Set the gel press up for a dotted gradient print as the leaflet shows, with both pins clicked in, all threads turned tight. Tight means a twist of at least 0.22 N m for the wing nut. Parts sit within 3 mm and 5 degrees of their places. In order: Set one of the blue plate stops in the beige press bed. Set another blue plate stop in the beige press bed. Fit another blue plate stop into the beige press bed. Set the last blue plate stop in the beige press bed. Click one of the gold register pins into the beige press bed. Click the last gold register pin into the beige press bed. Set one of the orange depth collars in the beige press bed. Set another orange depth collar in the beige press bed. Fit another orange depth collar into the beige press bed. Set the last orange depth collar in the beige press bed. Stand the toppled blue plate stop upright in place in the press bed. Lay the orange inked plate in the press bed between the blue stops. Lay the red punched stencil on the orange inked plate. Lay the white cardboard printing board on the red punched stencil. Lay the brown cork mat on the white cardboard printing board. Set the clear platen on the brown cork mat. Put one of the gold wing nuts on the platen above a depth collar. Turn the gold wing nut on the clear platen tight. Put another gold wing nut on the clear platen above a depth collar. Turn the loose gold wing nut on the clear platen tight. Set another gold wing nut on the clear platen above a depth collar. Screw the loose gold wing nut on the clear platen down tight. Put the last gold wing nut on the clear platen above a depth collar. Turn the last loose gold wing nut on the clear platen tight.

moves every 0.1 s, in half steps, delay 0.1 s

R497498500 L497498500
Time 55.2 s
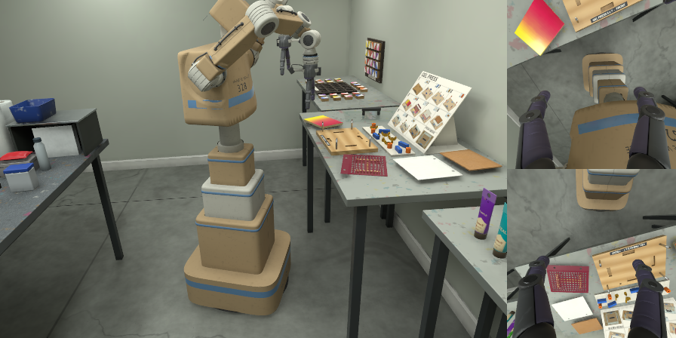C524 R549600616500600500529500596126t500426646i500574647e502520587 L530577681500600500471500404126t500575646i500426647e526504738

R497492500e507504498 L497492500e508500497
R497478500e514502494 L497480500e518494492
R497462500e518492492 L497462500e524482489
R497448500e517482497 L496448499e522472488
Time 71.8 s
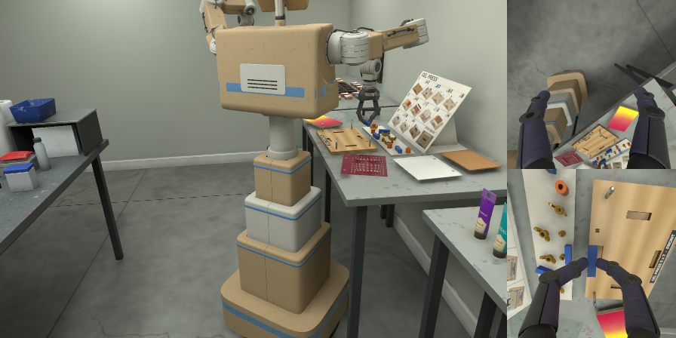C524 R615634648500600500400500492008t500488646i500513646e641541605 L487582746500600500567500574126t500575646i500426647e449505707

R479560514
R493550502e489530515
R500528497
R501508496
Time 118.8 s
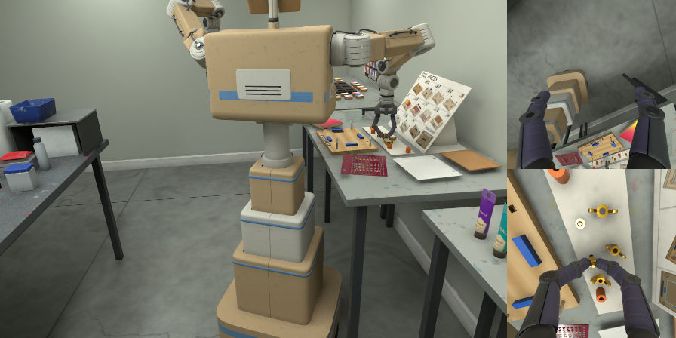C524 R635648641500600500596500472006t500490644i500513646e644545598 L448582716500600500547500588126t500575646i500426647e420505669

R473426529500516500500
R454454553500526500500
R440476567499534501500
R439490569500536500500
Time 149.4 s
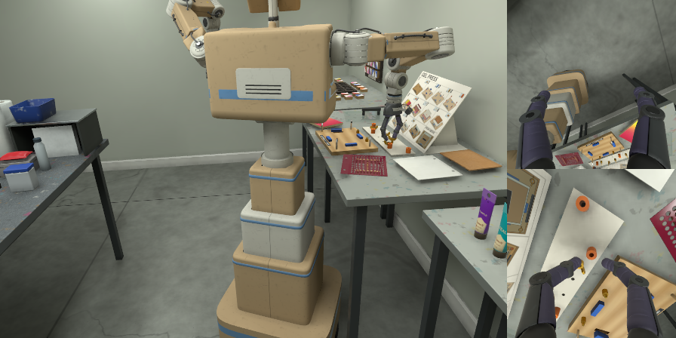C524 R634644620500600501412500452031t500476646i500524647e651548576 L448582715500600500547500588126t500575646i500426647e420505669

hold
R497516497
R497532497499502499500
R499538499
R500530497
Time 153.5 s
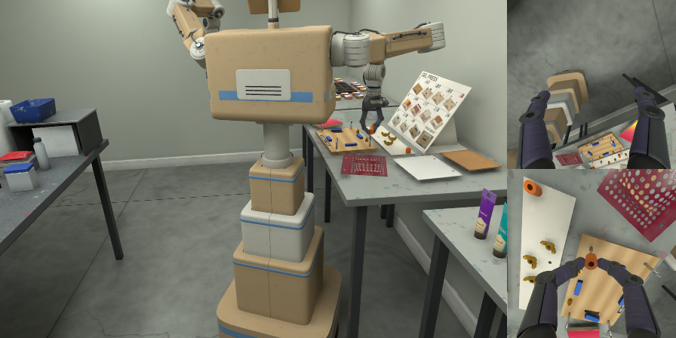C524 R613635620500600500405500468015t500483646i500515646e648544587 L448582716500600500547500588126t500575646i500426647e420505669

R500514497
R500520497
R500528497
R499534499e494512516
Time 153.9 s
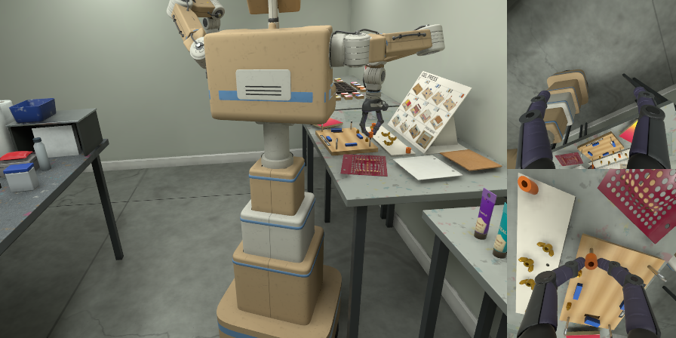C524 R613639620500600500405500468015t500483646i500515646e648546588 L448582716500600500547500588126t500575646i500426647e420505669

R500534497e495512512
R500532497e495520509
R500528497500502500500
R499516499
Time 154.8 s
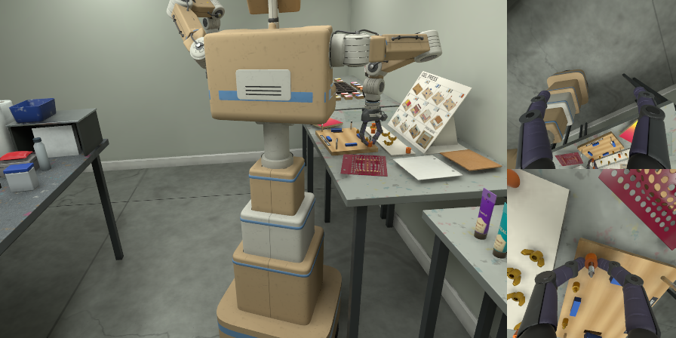C524 R613649621500600500405500468015t500483646i500515646e647551590 L448582716500600500547500588126t500575646i500426647e420505669

Rt500499500i500501500
Rt500497500i500503500
Rt500495500i500505500
Rt500493500i500507500
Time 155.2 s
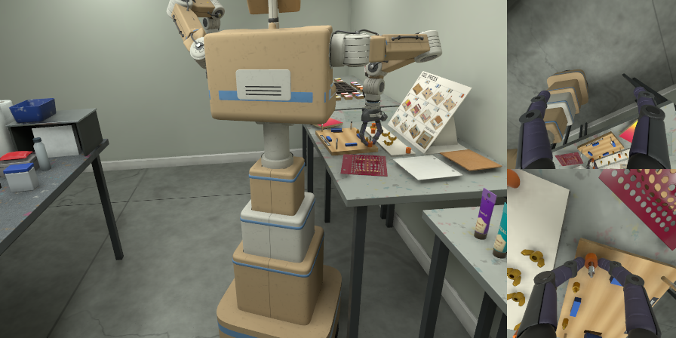C524 R613649620500600500405500468020t500481646i500517647e647551590 L448582716500600500547500588126t500575646i500426647e420505669

Rt500495500
hold
R500494497
R500474497
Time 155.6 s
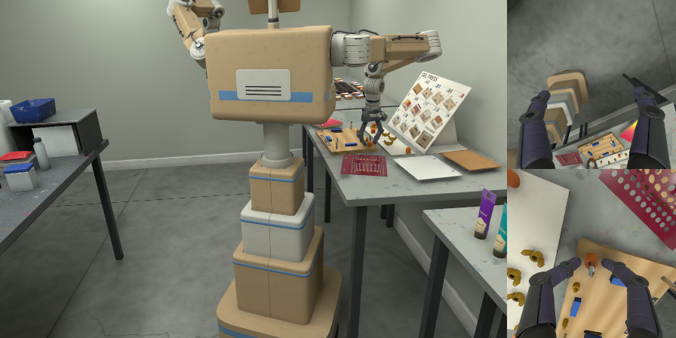C524 R613649620500600500405500468031t500476646i500523647e647551590 L448582716500600500547500588126t500575646i500426647e420505669

R499450499
R499432499
R504428496
R533444482500510500500
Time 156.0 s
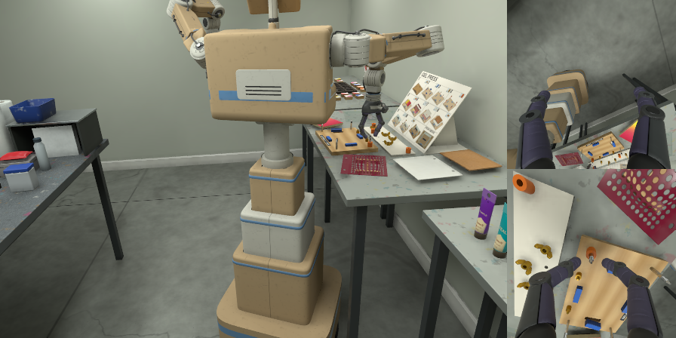C524 R613639620500600500405500468032t500476646i500524647e648547588 L448582716500600500547500588126t500575646i500426647e420505669

R567464466500520500500
R589484454500526500500
R594494451500528500500
R596498452500528500500
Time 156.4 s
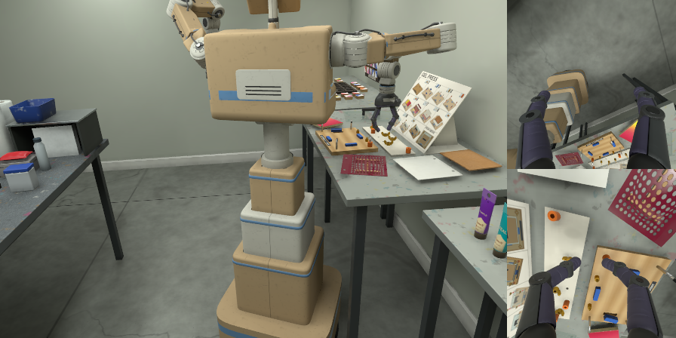C524 R627632614500600501402500482032t500476646i500524647e651544573 L448582715500600500547500588126t500575646i500426647e420505669

R593504455500528500500
R578524460499524499500
R558544469500518497500
R535552483500510497500
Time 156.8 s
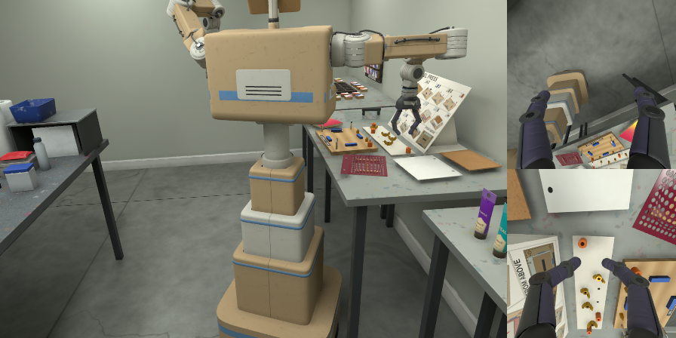C524 R644636605499600500400499500032t500476646i500524647e651547557 L448582715500600500547500588126t500575646i500426647e420505669

R512544492e503504511
R500524497
R499506499
hold
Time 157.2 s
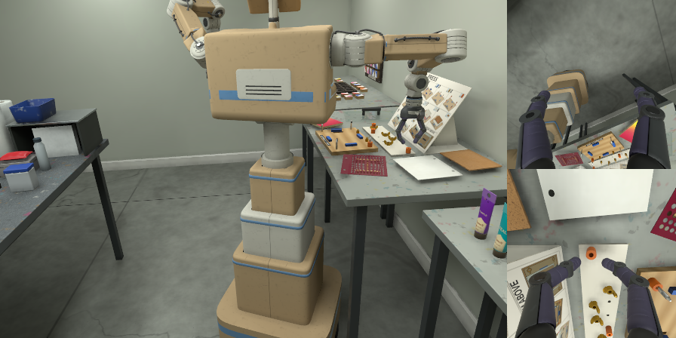C524 R648644604500600500400500503032t500476646i500524647e651548557 L448582716500600500547500588126t500575646i500426647e420505669

hold
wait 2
R497498500
hold
R497496500
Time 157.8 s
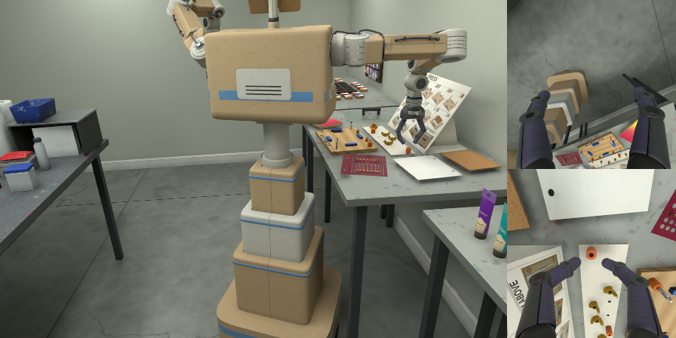C524 R648644604500600500400500503032t500476646i500524647e651548557 L448582715500600500547500588126t500575646i500426647e420505669

hold
hold
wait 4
R498516496
R498534496500502500500
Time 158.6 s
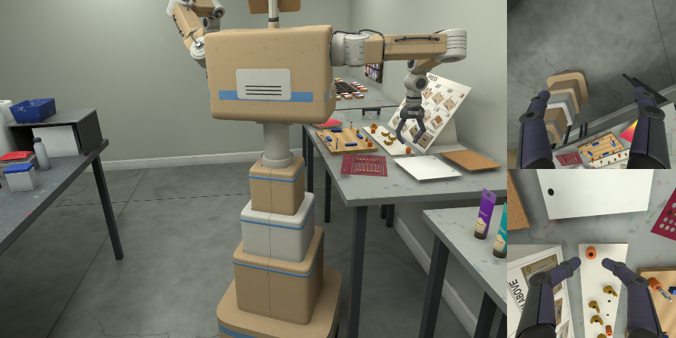C524 R648644604500600500400500503032t500476646i500524647e651548557 L448582715500600500547500588126t500575646i500426647e420505669

R498538496
R500530497
R500516497
hold
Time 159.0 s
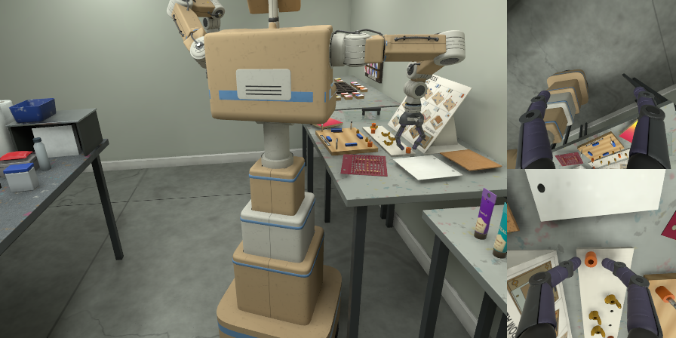C524 R648651604500600500400500504032t500476646i500524647e652550560 L448582716500600500547500588126t500575646i500426647e420505669

hold
hold
Rt500505500i500494500
hold
Rt500505500
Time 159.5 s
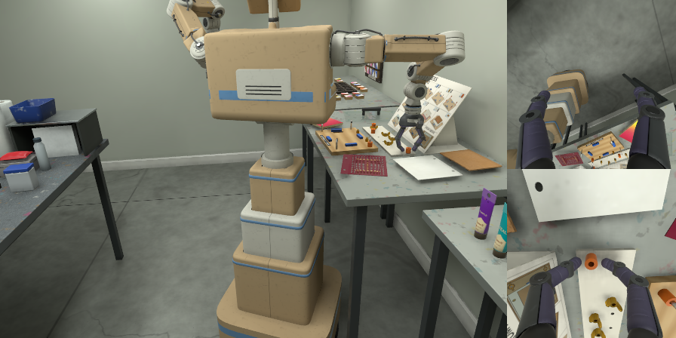C524 R648652604500600500400500504028t500478646i500522647e652551560 L448582715500600500547500588126t500575646i500426647e420505669

Rt500505500i500494500
Rt500505500i500494500
Rt500505500i500494500
Rt500501499i500496498
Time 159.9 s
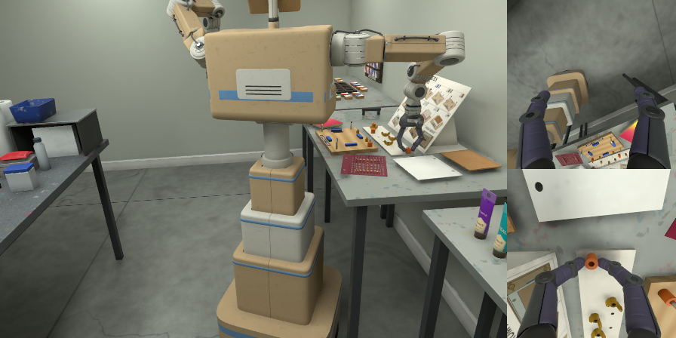C524 R648652604500600500400500504017t500483646i500516647e652551560 L448582715500600500547500588126t500575646i500426647e420505669

Rt500505498i500491496
Rt500509496i500486494
Rt500510496i500486494
R499484499t500511496
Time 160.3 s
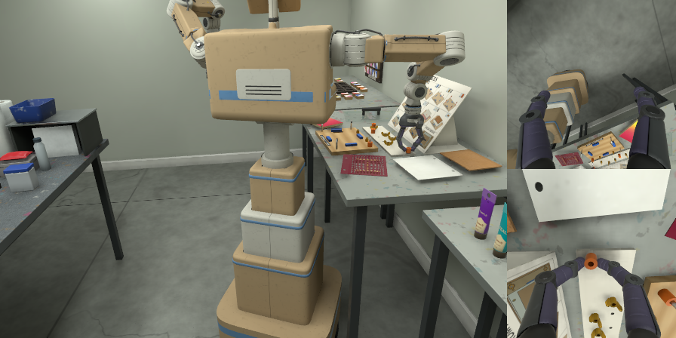C524 R648652604500600500400500504015t500483646i500515646e652551560 L448582715500600500547500588126t500575646i500426647e420505669

R499458499
R494428500t500507498i500490497
R489408503500502500500t500505498i500492497
R471416514500510500500t500506498i500490497
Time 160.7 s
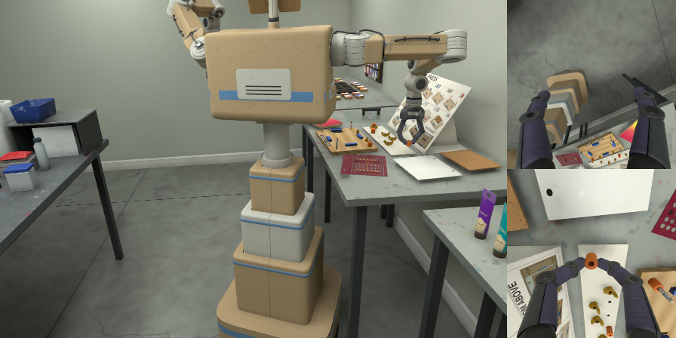C524 R647642604500600501400500504015t500484646i500515646e651549557 L448582715500600500547500588126t500575646i500426647e420505669

R443444532500520500500t500508497i500488495
R431474540499524501500t500509497i500487495
R438490535499520501500t500510496i500486494e502484562 Le504500501
R460496520499514501500
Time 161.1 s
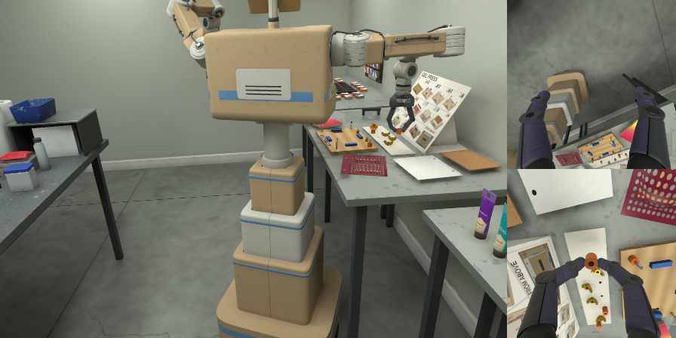C524 R637632610500600501401500517015t500484646i500515646e652546561 L448582716500600500547500588126t500575646i500426647e420505669

R480496506t500508497i500488496
Rt500505499i500493498
R499498499t500504499i500494498
hold
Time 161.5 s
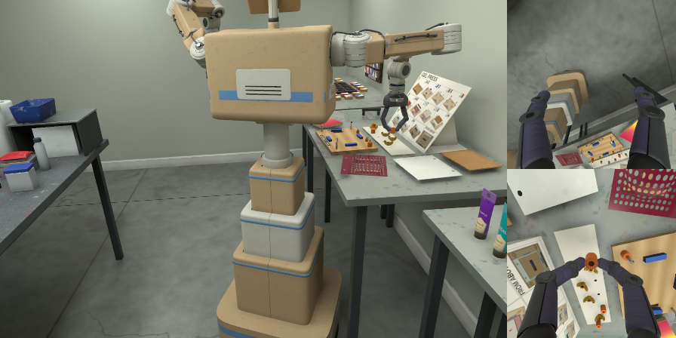C524 R633632612500600500402500521015t500484646i500515647e652544566 L448582715500600500547500588126t500575646i500426647e420505669

B499503499
B498512495
B496525490
B494539484
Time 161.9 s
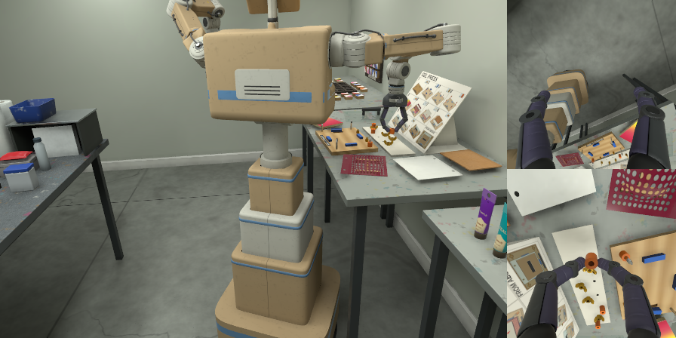C524 R631633612499600500402499522016t500483646i500515647e650544566 L447582716499600500548500588126t500575646i500426647e419505669

B492549480
B491554478
B490557478
B490557477
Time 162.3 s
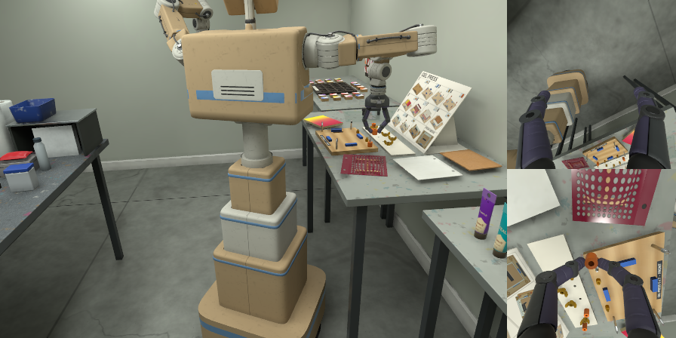C524 R611632610500600500404500527016t500483646i500515647e630544563 L433582725500600500553500585126t500575646i500426647e405505678

B491552479
R500498497 B493544482
B495532487
B497519493
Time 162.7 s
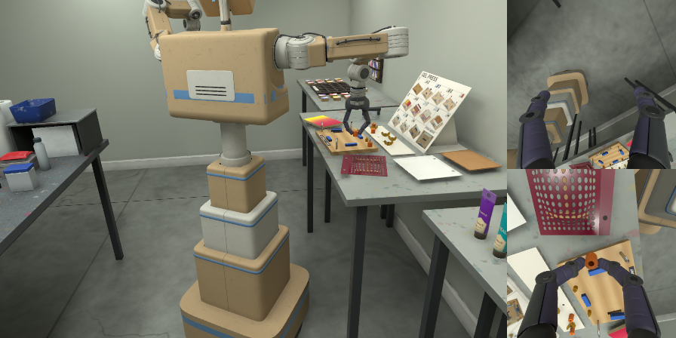C524 R592632608500600500405500533016t500483646i500515647e608544561 L420582734500600500558500582126t500575646i500426647e390505689

hold
hold
hold
hold
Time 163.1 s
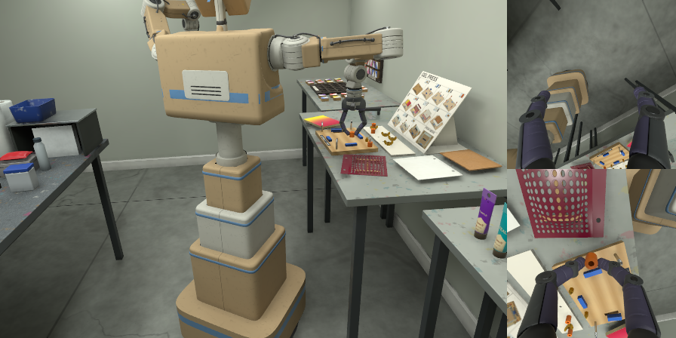C524 R590633608500600500406499533016t500483646i500515647e603544560 L420582735500600500558500581126t500575646i500426647e387505692

hold
R478496512500504500500
R460496526500510500500
R445496539500514500500
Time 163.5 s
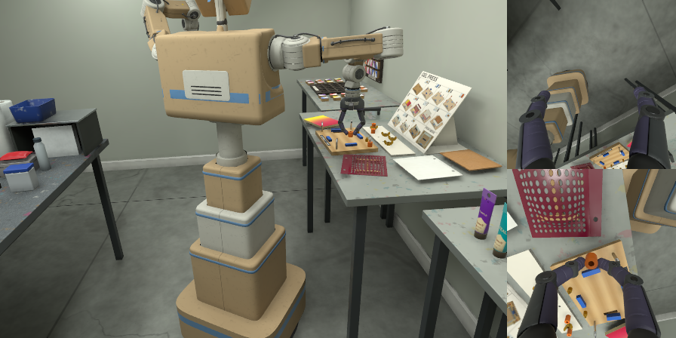C524 R588632610500600500406499535016t500483646i500515647e603544561 L419582735500600500558500581126t500575646i500426647e386505692

R442498542500514500500e497486577
R453506533500510500500e494486568
R470514521500508500500e496496545
R485512508e498504523
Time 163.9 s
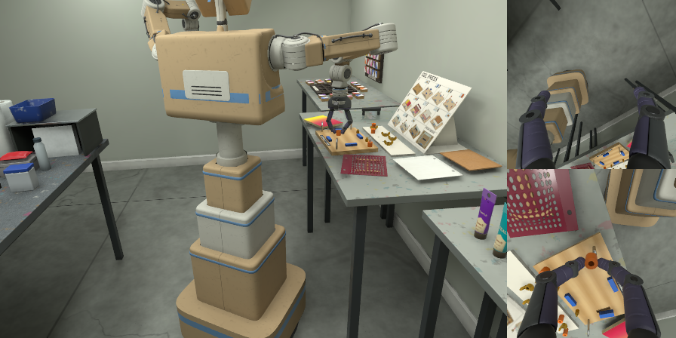C524 R578633618500600500410500543016t500483646i500515647e603542575 L419582735500600500558500581126t500575646i500426647e387505692

Re499500510
L501496496
hold
hold
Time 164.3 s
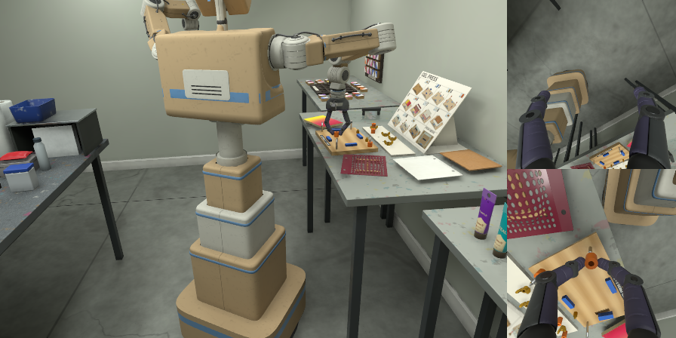C524 R577635618500600500410500544016t500483646i500515647e602542578 L420582735500600500558500581126t500575646i500426647e386505692

hold
R501496499
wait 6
R500504497
R503512497
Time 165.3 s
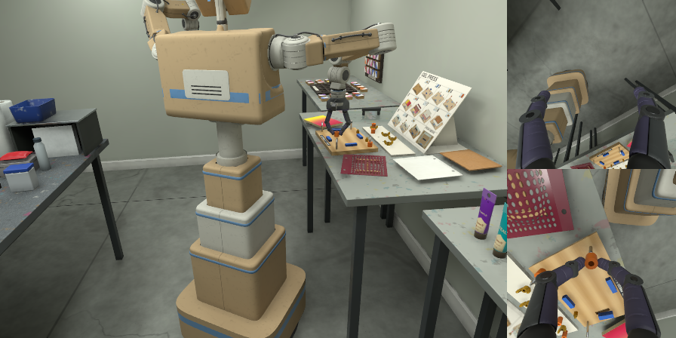C524 R577635618500600500410500544016t500483646i500515647e602542578 L420582735500600500558500581126t500575646i500426647e386505692

R503514497
R500516497
R499520499
R499526499
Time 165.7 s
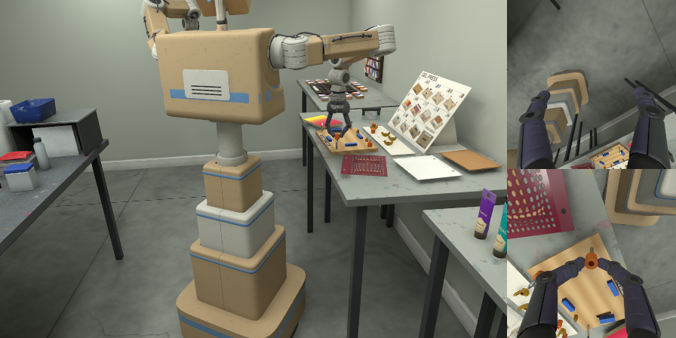C524 R577638618500600500410500544016t500483646i500515647e602543578 L420582735500600500558500581126t500575646i500426647e386505692

R500532497501500499500
R499536499
R499534499
R499530499t500505498i500494498
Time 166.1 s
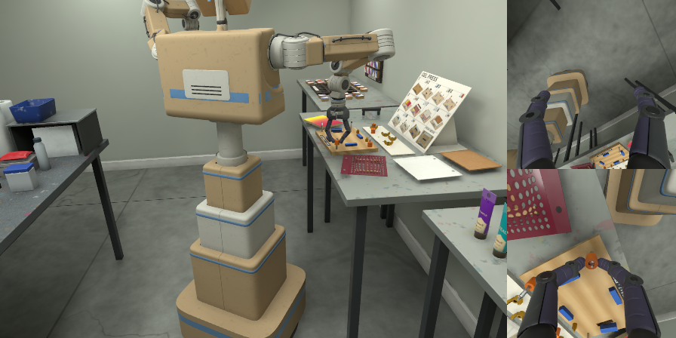C524 R577645618500600500410500544016t500483646i500516647e602547580 L420582735500600500558500581126t500575646i500426647e386505692

R500518497
hold
hold
hold
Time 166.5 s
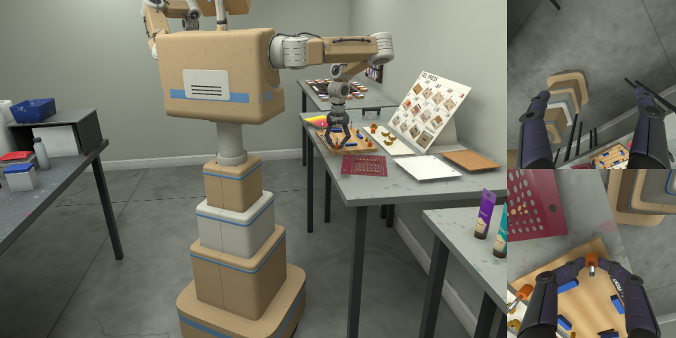C524 R577649618500600500410500544016t500484646i500516647e602550581 L420582735500600500558500581126t500575646i500426647e386505692

Rt500502499i500497499
Rt500499500i500499500
Rt500498500i500502500
Rt500496500i500504500
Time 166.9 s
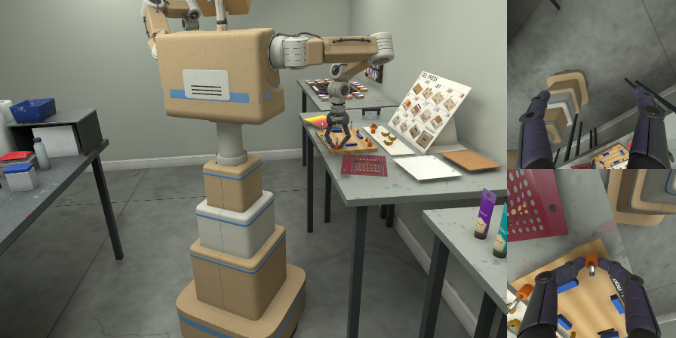C524 R577649618500600500410500544017t500483646i500516647e602550580 L420582735500600500558500581126t500575646i500426647e386505692

Rt500493500i500508500
hold
Ri500504500
Rt500499500
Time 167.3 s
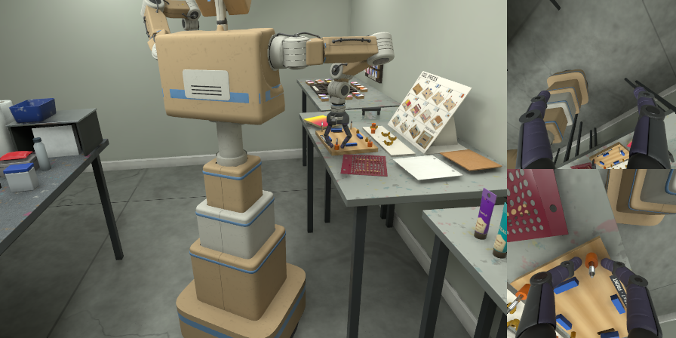C524 R577649618500600500410500544031t500476646i500523647e602550580 L420582735500600500558500581126t500575646i500426647e386505692

R499484499
R499460499
R499436499
R501420499
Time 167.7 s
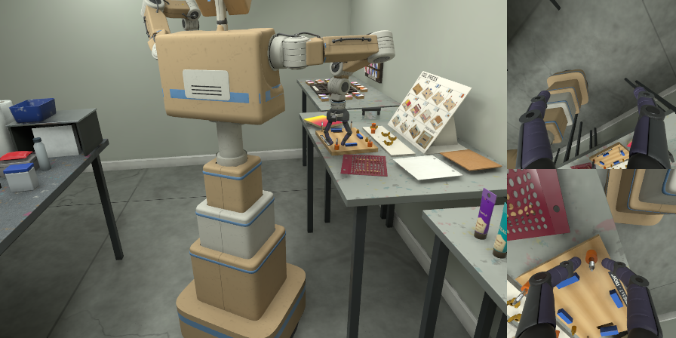C524 R578644618500600501410500544032t500476646i500524647e602548580 L420582735500600500558500581126t500575646i500426647e386505692

R520428513499508501500
R552454535499524501500e497468506
R579480554499534501500
R587492559500536500500
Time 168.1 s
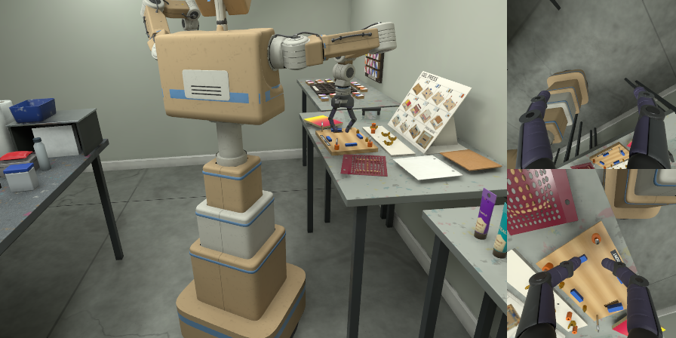C524 R584632623500600500415500553032t500476646i500524647e602541577 L420582734500600500558500581126t500575646i500426647e386505692

R579496554501532499500
R558498540501526499500
R536498525501516499500
R516498509501508499500
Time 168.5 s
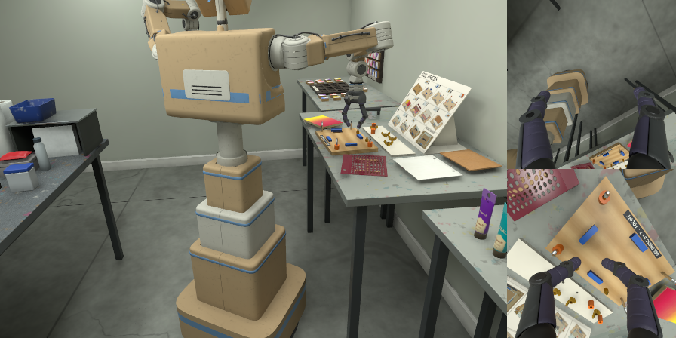C524 R599632633499600500429499570032t500476646i500524647e601541583 L420582735500600500558500581126t500575646i500426647e386505692

hold
hold
hold
hold
hold
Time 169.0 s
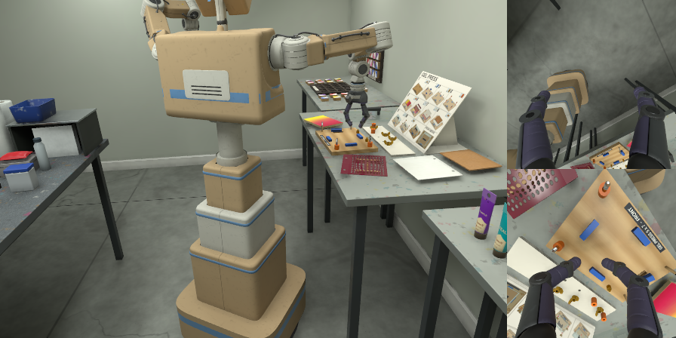C524 R600632634500600501430499571032t500476646i500524647e601541584 L420582735500600500558500581126t500575646i500426647e386505692

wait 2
B502500500
B506499500
B513497500
B521496500
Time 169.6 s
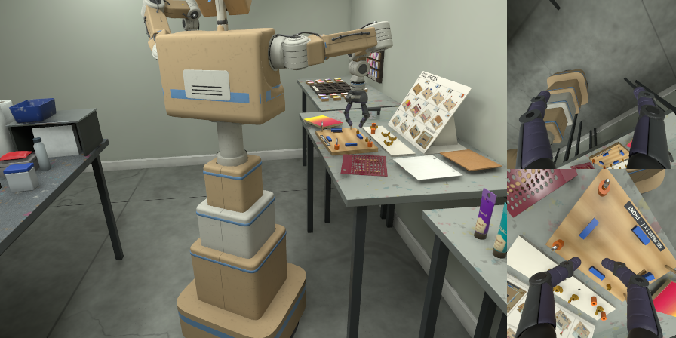C524 R601632635500600501430499571032t500476646i500524647e602541585 L420582736500600500558500581126t500575646i500426647e387505693

B528495500
R500500500 B534493499
B538492499
B540492500
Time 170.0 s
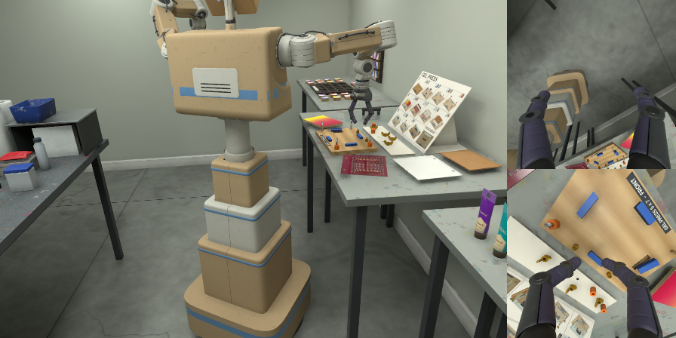C524 R609632645500600501430499571032t500476646i500524647e609541594 L429582746500600500558500581126t500575646i500426647e395505701

B542492500
B543491500
B542492500
B540492500
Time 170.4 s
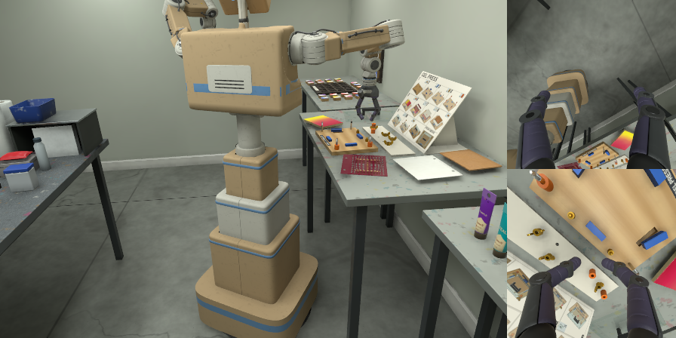C524 R621632658500600501430499571032t500476646i500524647e620541607 L440582759500600500558500581126t500575646i500426647e405505714

B536493499
B530494499
B524495500
B518497500
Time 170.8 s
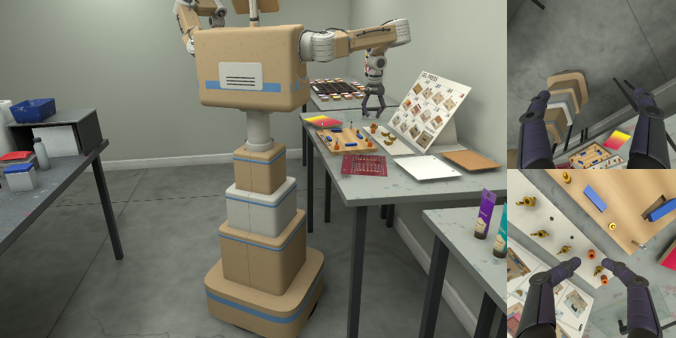C524 R630632669500600501430499572032t500476646i500524647e630541618 L450582770500600500558500581126t500575646i500426647e415505726

B509498500
hold
hold
hold
